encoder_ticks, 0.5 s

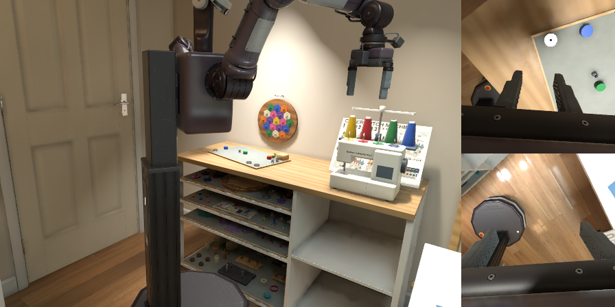R joints -2 143 5 96 -84 53 103, 399 -432 1201, 0 0 -100, 0 -100 0, 110. L joints -3 120 -34 90 -52 30 -4, 325 628 940, 0 0 -100, 100 -9 0, 41. Torso joints 716. Base. Camera -325 -1124 1251, 39 88 -25, 92 -40 3
2026,3679,2107,3141,1096,2653,3218,110,2010,3414,1658,3069,1454,2391,2007,41,716,0,0,2048

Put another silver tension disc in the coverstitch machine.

2027,3678,2106,3142,1096,2652,3218,110,1619,3282,1950,2894,1522,2341,1973,41,716,0,0,2048
